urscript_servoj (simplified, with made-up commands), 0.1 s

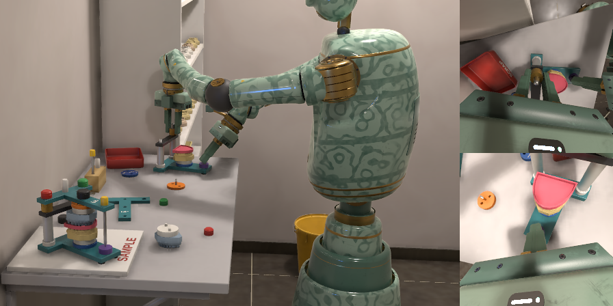R joints 71 9 -88 105 56 -93 94, 464 94 893, 54 32 -78, 51 -86 0, 0. L joints 84 4 -66 59 111 -127 -10, 584 38 961, 0 0 -100, -97 25 0, 23. Torso joints 308. Base. Camera -65 2020 1486, 22 -94 -28, -97 -24 3
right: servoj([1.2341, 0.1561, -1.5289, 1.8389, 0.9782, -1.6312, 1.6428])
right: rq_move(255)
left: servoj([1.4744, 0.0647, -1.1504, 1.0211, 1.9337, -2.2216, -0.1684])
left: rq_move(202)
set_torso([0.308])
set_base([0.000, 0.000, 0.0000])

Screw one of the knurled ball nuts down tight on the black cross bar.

right: servoj([1.2286, 0.1530, -1.5342, 1.8239, 0.9827, -1.6194, 1.6336])
left: servoj([1.4456, 0.0471, -1.0862, 1.0166, 1.8991, -2.2712, -0.6603])
left: rq_move(255)
set_base([0.000, 0.000, 0.0001])
